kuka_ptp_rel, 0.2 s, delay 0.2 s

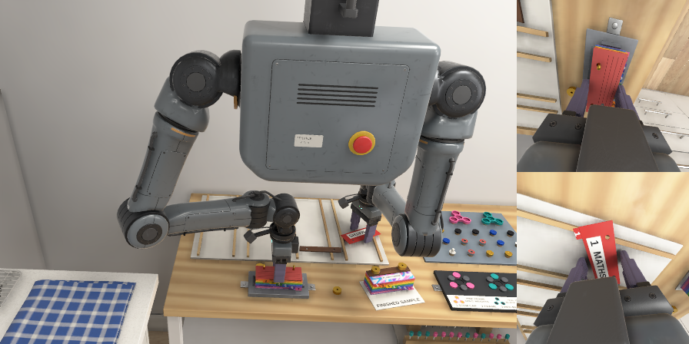R joints -10 0 -1 95 -3 -83 67, 370 -234 788, 2 1 -100, -89 -45 -2, 62. L joints -12 26 -58 114 -20 -85 -8, 138 49 820, 2 0 -100, -100 -1 -2, 49. Torso joints 558. Base. Camera -809 143 1692, 86 -2 -51, 0 -100 5

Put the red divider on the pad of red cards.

R: GRIP(46.2)
L: GRIP(44.4)
